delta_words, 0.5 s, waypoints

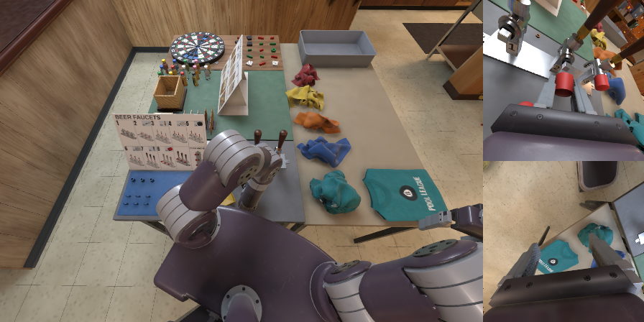R 552 562 97, 0 100 0, -91 0 42, 94. L 69 847 433, 21 46 87, 92 -39 -2, 32. Base. Head 25 60. Camera 922, 0 87 50, 100 0 0

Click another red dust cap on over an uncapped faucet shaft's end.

R right 0 tipaway 0 L up 1 away 28 tipaway 0 close 5 B500500500
